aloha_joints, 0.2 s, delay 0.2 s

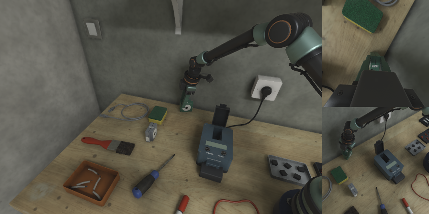R joints 0 51 75 38 -65, 577 4 59, 27 0 -96, 87 -42 25, 29. Camera 56 417 521, 70 -39 -60, -49 -87 0
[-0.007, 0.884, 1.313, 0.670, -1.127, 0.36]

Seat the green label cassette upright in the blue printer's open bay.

[-0.068, 0.758, 1.509, 0.639, -1.087, 0.00]
